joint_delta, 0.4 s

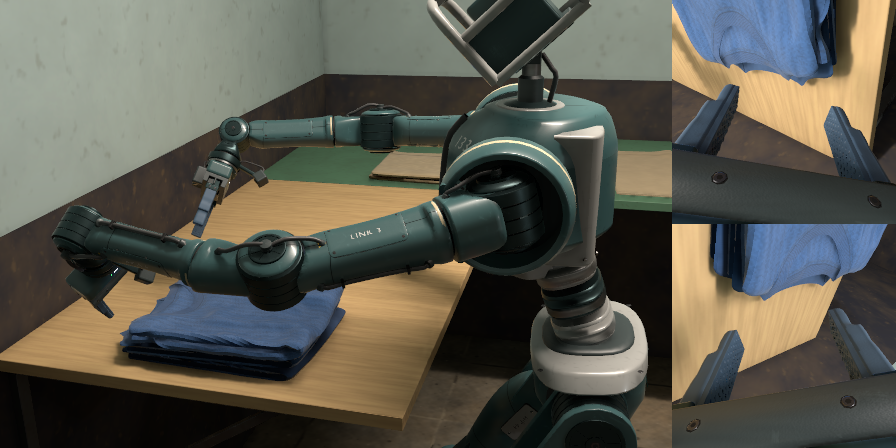R joints 83 28 -80 43 121 -70 -13, 662 -161 950, 17 67 -72, -40 72 57, 71. L joints 76 24 -58 39 102 -81 -15, 657 163 948, 12 -67 -74, 45 70 -56, 71. Torso joints 363. Base. Camera -3 1293 1489, 24 -91 -33, -97 -25 -3

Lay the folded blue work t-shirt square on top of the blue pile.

R481556491576561564647496 L452544537567539537662496 B500500500
